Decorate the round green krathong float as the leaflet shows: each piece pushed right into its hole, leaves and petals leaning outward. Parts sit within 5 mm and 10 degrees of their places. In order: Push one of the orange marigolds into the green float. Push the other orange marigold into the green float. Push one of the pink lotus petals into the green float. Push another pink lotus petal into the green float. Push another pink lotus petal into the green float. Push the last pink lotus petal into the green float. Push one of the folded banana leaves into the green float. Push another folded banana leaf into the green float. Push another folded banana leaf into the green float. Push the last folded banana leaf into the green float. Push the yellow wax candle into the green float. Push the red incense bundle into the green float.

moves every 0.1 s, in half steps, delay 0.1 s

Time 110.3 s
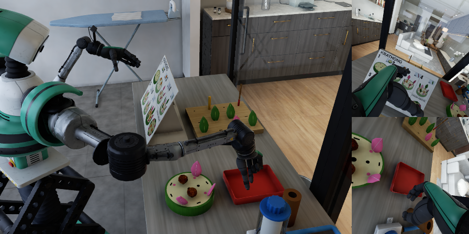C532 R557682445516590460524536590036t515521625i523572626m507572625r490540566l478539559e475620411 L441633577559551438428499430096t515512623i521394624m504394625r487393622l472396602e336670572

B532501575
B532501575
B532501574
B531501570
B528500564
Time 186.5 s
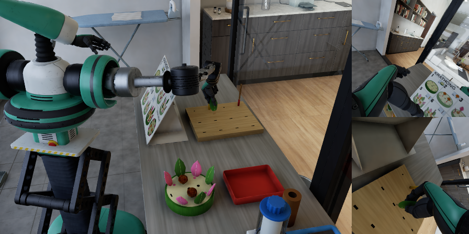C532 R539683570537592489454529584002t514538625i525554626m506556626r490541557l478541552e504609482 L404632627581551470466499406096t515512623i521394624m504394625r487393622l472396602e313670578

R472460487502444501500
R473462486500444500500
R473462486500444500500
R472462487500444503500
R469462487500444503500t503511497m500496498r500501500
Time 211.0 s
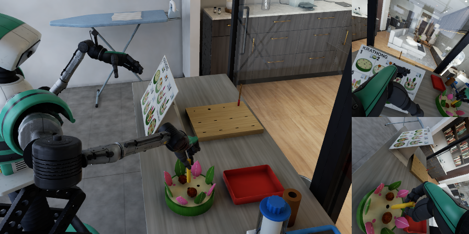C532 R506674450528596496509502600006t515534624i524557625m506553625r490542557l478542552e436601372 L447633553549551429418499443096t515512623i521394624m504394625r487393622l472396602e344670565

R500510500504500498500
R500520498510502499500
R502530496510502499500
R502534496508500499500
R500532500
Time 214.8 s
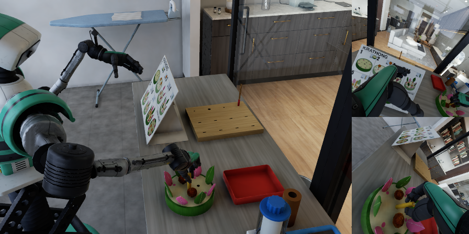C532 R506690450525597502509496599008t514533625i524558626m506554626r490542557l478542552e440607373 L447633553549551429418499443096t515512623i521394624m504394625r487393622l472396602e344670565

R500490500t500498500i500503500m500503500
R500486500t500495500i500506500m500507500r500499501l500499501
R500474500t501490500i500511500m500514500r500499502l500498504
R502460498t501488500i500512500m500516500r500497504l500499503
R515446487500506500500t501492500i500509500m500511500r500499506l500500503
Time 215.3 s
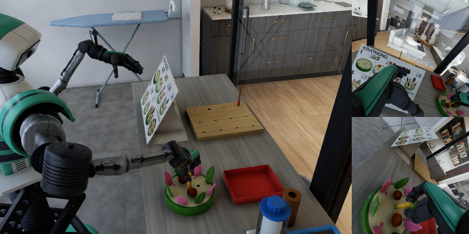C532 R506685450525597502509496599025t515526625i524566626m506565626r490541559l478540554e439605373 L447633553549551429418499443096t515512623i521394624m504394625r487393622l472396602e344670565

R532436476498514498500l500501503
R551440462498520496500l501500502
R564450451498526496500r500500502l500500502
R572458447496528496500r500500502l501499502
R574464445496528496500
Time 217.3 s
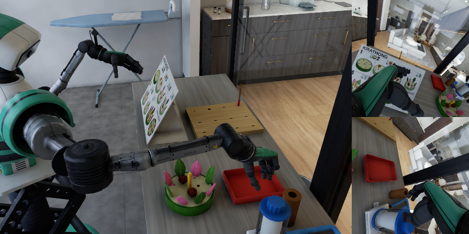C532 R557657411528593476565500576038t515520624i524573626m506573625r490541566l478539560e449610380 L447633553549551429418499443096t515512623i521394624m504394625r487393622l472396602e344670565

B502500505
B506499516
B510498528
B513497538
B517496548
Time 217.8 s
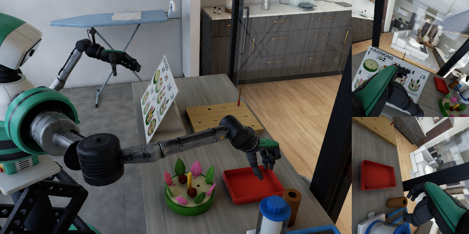C532 R564657429530593478559500581038t515520624i524573626m506573625r490541566l478539560e459610389 L443632562554551433423499436096t515512623i521394624m504394625r487393622l472396602e340670566

B520496557
B523496564
B525495570
B527495575
B528495578
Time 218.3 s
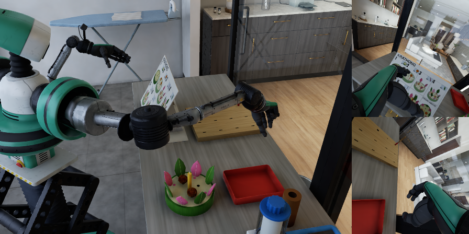C532 R578657489534593486537500593038t515520624i524573626m506573625r490541566l478539560e486610425 L428632588569551449441499419096t515512623i521394624m504394625r487393622l472396602e327670566

B528495578
B527496577
B526496574
B525495569
B522496563
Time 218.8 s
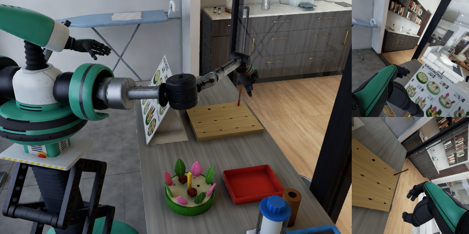C532 R574657560537593496509501600038t515520624i524573626m506573625r490541566l478539560e504610472 L402633613581551470466499406096t515512623i521394624m504394625r487393622l472396602e312670563

B519496555
B516496546
B513497536
B509499525
B505499513
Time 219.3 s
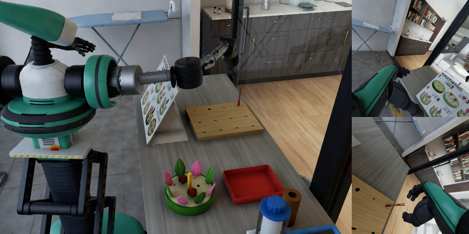C532 R563657598537593502493501600038t515520624i524573626m506573625r490541566l478539560e508610501 L385633623584551483481499402096t515512623i521394624m504394625r487393622l472396602e304670560

hold
hold
hold
hold
hold
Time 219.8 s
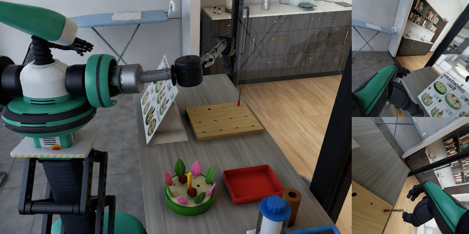C532 R563657600537593502492500600038t515520624i524573626m506573625r490541566l478539560e509610502 L385632623584551484482499402096t515512623i521394624m504394625r487393622l472396602e304670559

R511508504
R526516506500504500500
R540522513499508498500
R548528516499512496500
R551538516499518496500
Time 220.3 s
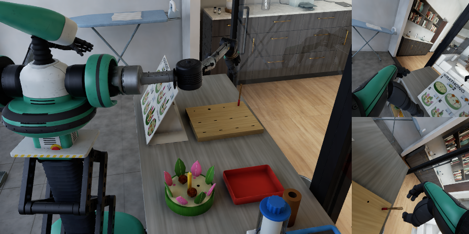C532 R571662602538593500498501600038t515520624i524573626m506573625r490541566l478539560e509619509 L385633623584551484482499402096t515512623i521394624m504394625r487393622l472396602e304670559

R544544515499518496500
R526544509499512496500
R510538502
R502522499499502498500
hold
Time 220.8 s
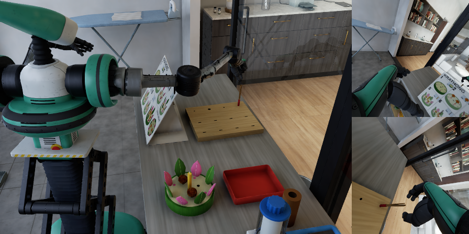C532 R577672603540592495507502600038t515520624i524573626m506573625r490541566l478539560e508626515 L385633623584551484482499402096t515512623i521394624m504394625r487393622l472396602e304670559

hold
hold
R500500500
hold
R500500503
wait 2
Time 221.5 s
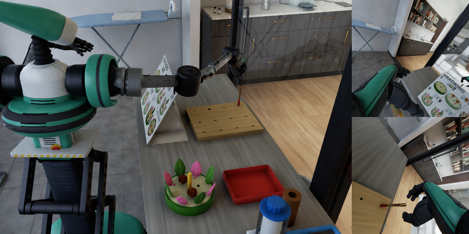C532 R577672604540592495507502600038t515520624i524573626m506573625r490541566l478539560e508627516 L385633623584551484482499402096t515512623i521394624m504394625r487393622l472396602e304670559

hold
R500516497t500506500i500494500m500495500
R502534499
R502542499i500494500m500495500
R500542500t500505500i500494500m500495500
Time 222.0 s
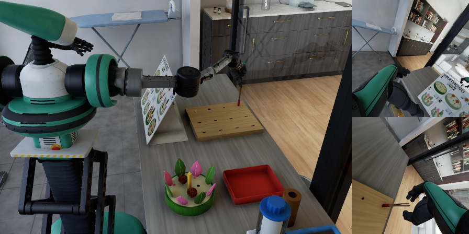C532 R578678604540592495507502600027t515525624i524567626m506568625r490541566l478539560e508628516 L385633623584551484482499402096t515512623i521394624m504394625r487393622l472396602e304670559

R499536498t500504500i500494500m500495500
R499528498t500505500i500494500m500495500
R502514499t500505500i500494500m500494500
Rt500505500i500494500m500494500
R500498500t500505500i500494500m500494500
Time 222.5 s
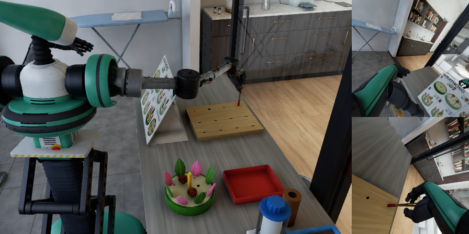C532 R578684603540592495507502600012t515532625i524558626m506560626r490541566l478539560e508630517 L385633623584551484482499402096t515512623i521394624m504394625r487393622l472396602e304670559

Rt500505500i500494500m500494500
Rt500505500i500494500m500494500
Rm500497500
Rt500505498i499498498m500498498l500500499
Rt500508497i499498498m500497497r500500497l501500497
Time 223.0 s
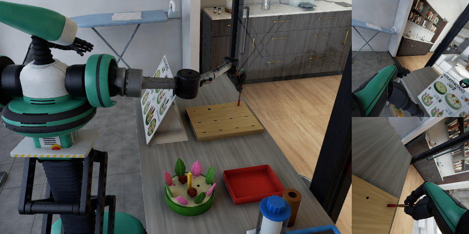C532 R578684603540592495507502600003t516536625i524551626m506556626r490541566l478539560e508630517 L385633623584551484482499402096t515512623i521394624m504394625r487393622l472396602e304670559

R500498500t500507497m500496497
R500490500t500507498i499497500m500494498
R500478500t499505499r500500497l500500497
R500470500
R496464498502498499500i500499499l500501498
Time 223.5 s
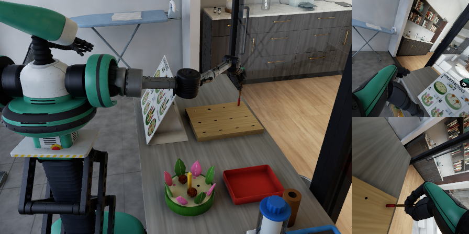C532 R578680604540592495507502600002t515536625i523550625m507556626r491540561l479539555e508629516 L385633623584551484482499402096t515512623i521394624m504394625r487393622l472396602e304670559

R479452497502488499500t500507498r499501498
R458442497500476500500
R434440494500464500500
R418442491501454502500t500508498l500501499
R409444489500450503500i500499500m499494498r500501499
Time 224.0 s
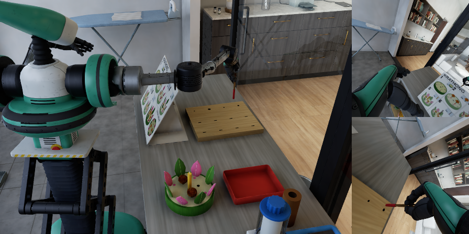C532 R565666603540591506482502598002t516536625i523550625m507555626r490541560l479540554e509614506 L385633623584551484482499402096t515512623i521394624m504394625r487393622l472396602e304670559

R407446491500448503500t500509498r500501498l500501499
R407450491500448503500m499494497l500501499
R409452489500448503500
R407452491500448503500t499507497
R407452491500448503500
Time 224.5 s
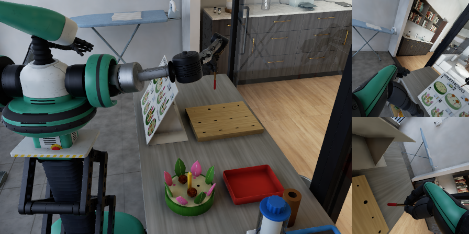C532 R539652601532592524438501579000t517537625i524550625m506555626r490542558l478541553e507604497 L385633623584551484482499402096t515512623i521394624m504394625r487393622l472396602e304670559

R407454491500448503500
R406454492500450503500
R406456492500452503500
R408458492498456501500
R420464493498464501500
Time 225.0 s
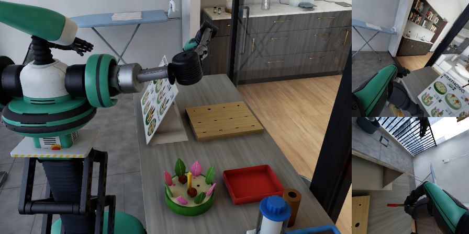C532 R513640600517592535410500544000t517537624i524550625m506555626r490542558l478541553e507605496 L385633623584551484482499402096t515512623i521394624m504394625r487393622l472396602e304670559

R437472494500476503500t497507498r500500499l501500499
R463484497500488503500
hold
R498500501498498501500
R500500500
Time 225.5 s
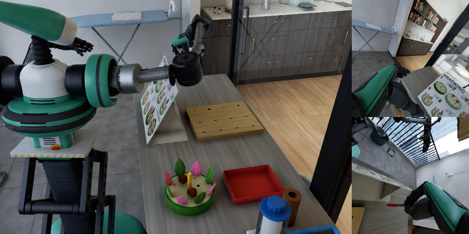C532 R505637599512593536406500534000t516537624i524550625m506555626r490542557l479541552e508606497 L385633623584551484482499402096t515512623i521394624m504394625r487393622l472396602e304670559

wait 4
R499498498
hold
hold
hold
B499500498
B496501490
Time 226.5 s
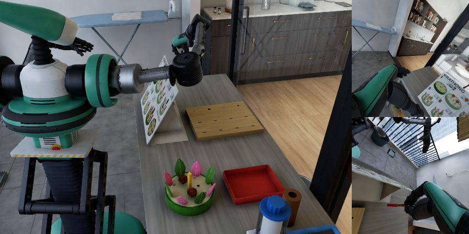C532 R504637599512593536406499533000t516537624i524550625m506555626r490542557l479541552e508606497 L385633623584551484482499402096t515512623i521394624m504394625r487393622l472396602e304670559

B493503479
B489504467
B485505457
B482506447
R500498497 B479508439
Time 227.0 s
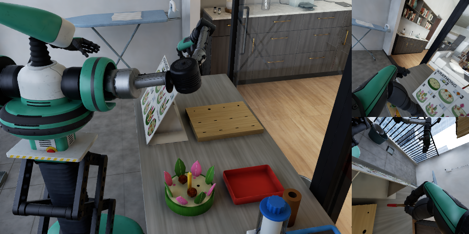C532 R513637579516593534410499544000t516537624i524550625m506555626r490542557l479541552e503606473 L397633616582551474471499404096t515512623i521394624m504394625r487393622l472396602e310670563

B477509433
B476509428
B475509424
B474510422
Rt496508498m500494497 B473510422
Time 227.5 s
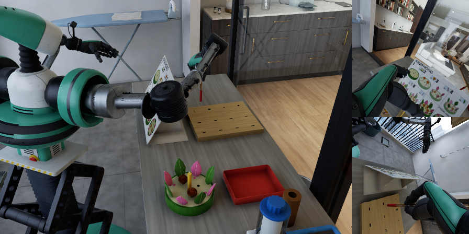C532 R523637528525593529425499566000t516537624i524550625m506555626r490542557l479541552e485606428 L422633595572551453446499416096t515512623i521394624m504394625r487393622l472396602e324670567

B474510425
B476509429
B478508435
Rt499508497i499498499 B480507442
B483507450
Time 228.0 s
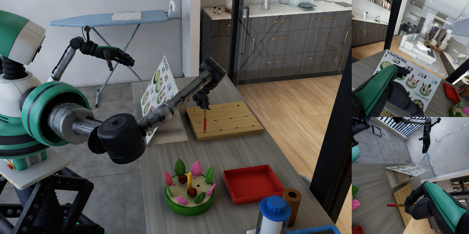C532 R519636476531593521446499584001t514537625i524549625m506556626r490542557l479541552e457606391 L439632568557551436426499433096t515512623i521394624m504394625r487393622l472396602e337670567

B487505460
B490503471
B494502482
hold
Ri500500501
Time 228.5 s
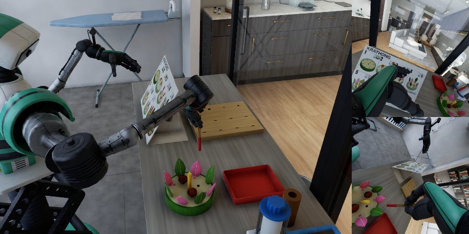C532 R513636454534593517456499590000t515537624i523548624m506556626r490542557l479541552e445606379 L444632555549551430418499442096t515512623i521394624m504394625r487393622l472396602e342670566

hold
hold
hold
R500516500
R502536502
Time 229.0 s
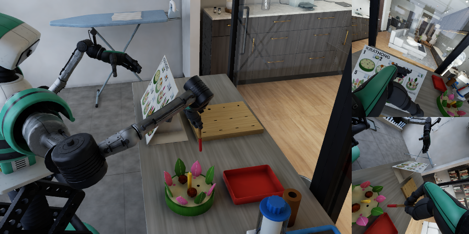C532 R514637455534593517456499590000t515537624i523549625m506556626r490542557l479541552e445606380 L445632555549551430418499442096t515512623i521394624m504394625r487393622l472396602e342670566

R504554502
R506564501
R504560500
R500546500
R498526500
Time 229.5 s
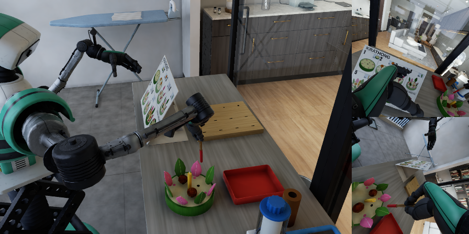C532 R515652455533593517456499590000t515537624i523549625m506556626r490542557l479541552e445607379 L445633555549551430419499442096t515512623i521394624m504394625r487393622l472396602e342670566

hold
hold
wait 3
R500500498
hold
hold
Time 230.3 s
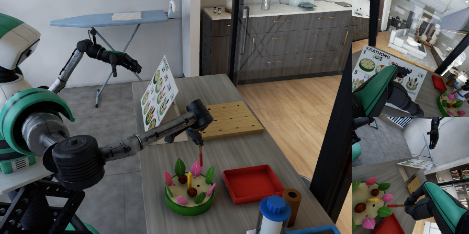C532 R515654455534593517456499590000t515537624i523549625m506556626r490542557l479541552e444607379 L445633555549551430419499442096t515512623i521394624m504394625r487393622l472396602e342670566

hold
R500510498496500504500
R498526498491500507500
R498546498489500509500
R498556498489500509500
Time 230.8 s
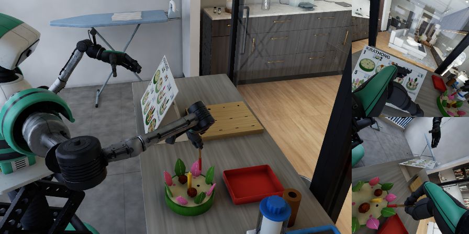C532 R514660454529595512456502590000t515537624i523549625m506556626r490542557l479541552e447609380 L445633555549551430419499442096t515512623i521394624m504394625r487393622l472396602e342670566

R498560500
R500554500t500508498i500499499
R498544500
R498532498
R500516500
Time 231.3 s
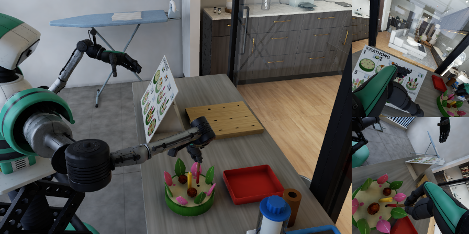C532 R514673454527596510456503590000t515537625i523549625m506556626r490542557l479541552e448611382 L445633555549551430419499442096t515512623i521394624m504394625r487393622l472396602e342670566

hold
hold
hold
R496500498500500496500
R494500496501500492500
hold
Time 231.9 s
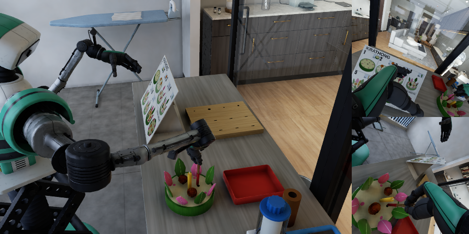C532 R514674453529595510456504590000t515537625i523549625m506556626r490542557l479541552e447610381 L445633556549551430419499442096t515512623i521394624m504394625r487393622l472396602e342670566

R498498500500500498500
hold
hold
R500502498500500498500
R500504498
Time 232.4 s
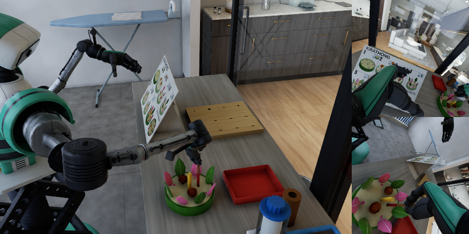C532 R513674453531594510456505590000t515537625i523549625m506556626r490542557l479541552e447609381 L445633556549551430419499442096t515512623i521394624m504394625r487393622l472396602e342670566

R500506500
R500508502
R500506500
hold
hold
